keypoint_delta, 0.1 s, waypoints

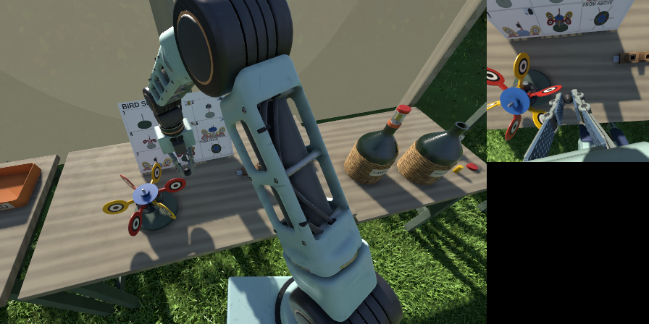R -192 581 448, 0 100 0, 90 0 43, 21. Base. Camera 772, 0 77 63, 100 0 0

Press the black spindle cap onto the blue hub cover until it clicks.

R427487479519500507480500492 B500500500
